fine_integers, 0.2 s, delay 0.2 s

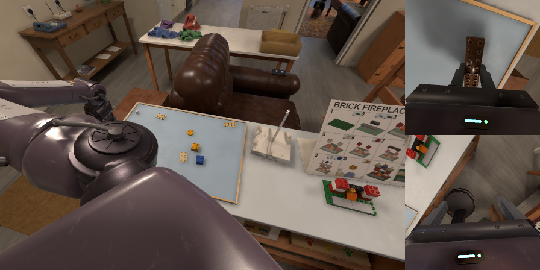R 471 -301 353, 3 -2 -100, -10 -100 1, 110. L 64 623 40, 0 0 -100, -76 65 0, 30. Base. Head 54 50. Camera 98 65 635, 37 51 -77, 81 -59 0
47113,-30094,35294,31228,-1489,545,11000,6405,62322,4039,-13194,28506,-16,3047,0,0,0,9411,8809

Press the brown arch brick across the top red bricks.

47094,-30229,35262,31229,-1489,554,11000,11867,56004,7024,-15492,27336,75,40,12,-10,2,9400,8805
